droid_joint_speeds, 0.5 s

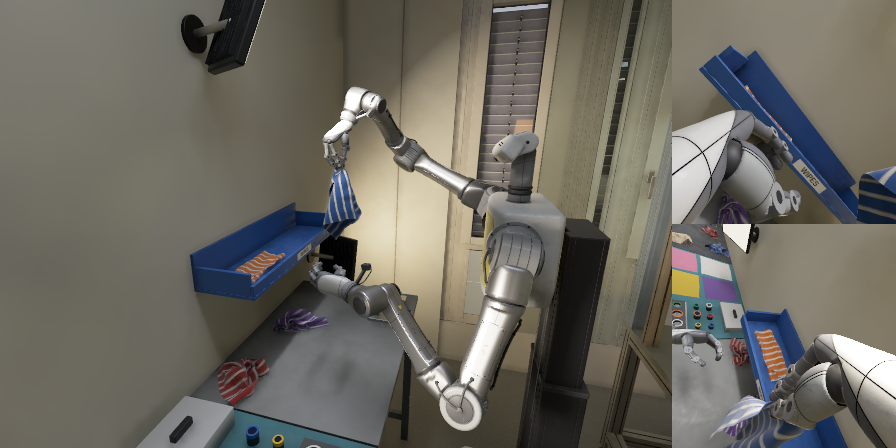R joints 104 47 -45 87 96 -99 25, 631 -77 673, -7 -10 -99, 72 68 -12, 0, tips 17 39 135, 25 53 135, 6 57 137, -11 51 131. L joints 9 18 -14 131 26 -40 89, 606 121 362, 36 -93 0, -93 -36 -3, 35, tips 14 -25 134, 25 -76 135, 6 -76 135, -11 -77 131. Torso joints 853. Base. Camera 216 1178 831, 31 -91 -28, -95 -32 -1

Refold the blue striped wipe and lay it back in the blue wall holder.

[0.00, -0.07, 0.06, -0.20, 0.23, -0.10, -0.57, 1.00, 0.000, 0.000, 0.000, 0.000, 0.000, 0.000, 0.000, 0.000, 0.000, 0.000, 0.000, 0.000, -0.05, -0.11, -0.04, -0.04, 0.00, 0.15, -0.04, 0.66, 0.000, 0.000, 0.000, 0.000, 0.000, 0.000, 0.000, 0.000, 0.000, 0.000, 0.000, 0.000, 0.000, 0.000, 0.000, 0.000]
